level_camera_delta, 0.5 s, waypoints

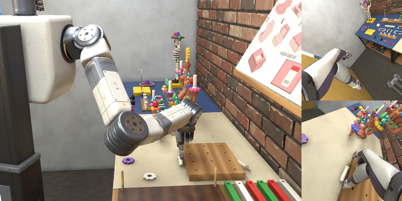R 112 548 1199, 0 100 1, -3 -1 100, 66, tips 15 -8 124, 15 102 125, 7 44 74, -10 40 66, -22 39 59. L -565 14 1682, 0 100 0, -27 0 -96, 96, tips 15 12 123, 21 -106 124, 4 -106 125, -13 -107 122, -28 -104 102. Base. Camera 601, 0 28 96, 100 1 0

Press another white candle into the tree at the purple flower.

R502500499499502500499t500500500i500500500m500500500l500500500 L500500500 B500500500
